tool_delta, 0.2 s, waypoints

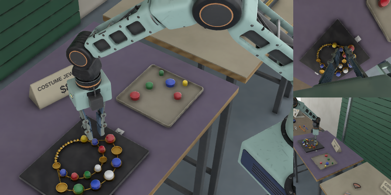R -141 975 851, 1 100 0, 89 -1 45, 21. Base. Camera 1041, 0 71 71, 100 0 0

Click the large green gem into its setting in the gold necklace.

R571620478501500513513 B500501500
